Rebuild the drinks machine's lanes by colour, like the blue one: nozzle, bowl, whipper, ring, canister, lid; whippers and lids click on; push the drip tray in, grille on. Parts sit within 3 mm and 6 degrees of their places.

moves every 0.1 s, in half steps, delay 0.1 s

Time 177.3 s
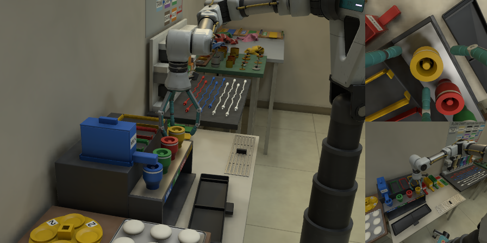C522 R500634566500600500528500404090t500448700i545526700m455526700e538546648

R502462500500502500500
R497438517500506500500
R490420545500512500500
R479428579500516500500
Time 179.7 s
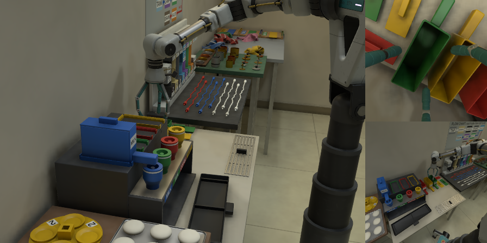C522 R478653645500600500478500403091t500448700i545526700m455526699e559545673

hold
R504508499
R504518499
R502528500
R502530500
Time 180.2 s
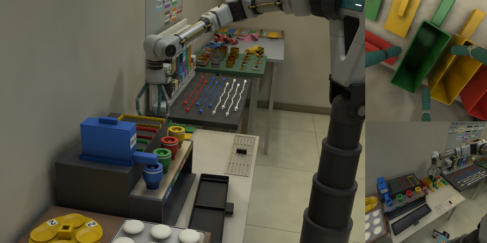C522 R478654645500600500478500403091t500448700i545526700m455526699e559546672

R502526500
R502520498
R502512498
R502506498
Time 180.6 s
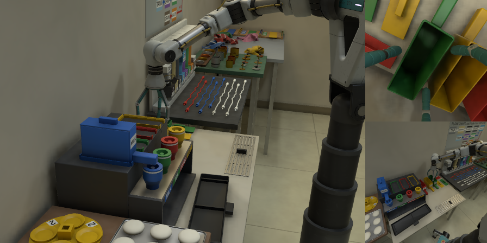C522 R478659645500600500478500403091t500448700i545526700m455526699e558548671

hold
hold
hold
Rt500503500i498499500m502499500
Rt500508500i493496500m507496500
